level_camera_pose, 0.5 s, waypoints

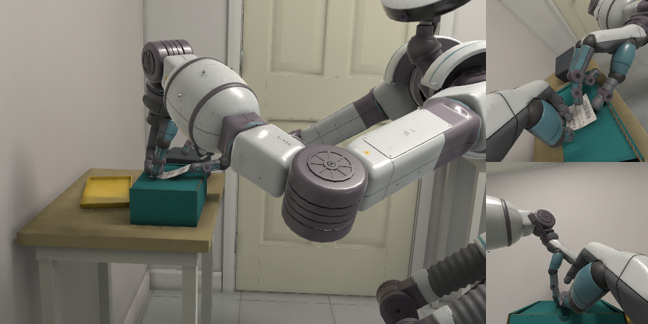R -105 308 1198, -77 31 -55, -51 -82 26, 9, tips 22 36 153, 24 77 155, 9 54 92. L -181 326 1177, -16 97 -19, 18 -16 -97, 14, tips 21 -41 154, 30 -75 154, 6 -75 155. Base. Camera 431, 1 25 97, 100 -3 0
R474577550423531445449418526009t500500500i500500500m500500500 L455581544484597481518484403014t500500500i500500500m500500500 B500500500

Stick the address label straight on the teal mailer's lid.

R487571562423531445449418526036t499481500i497521500m500500501 L462583544484597480518483403015i500499500
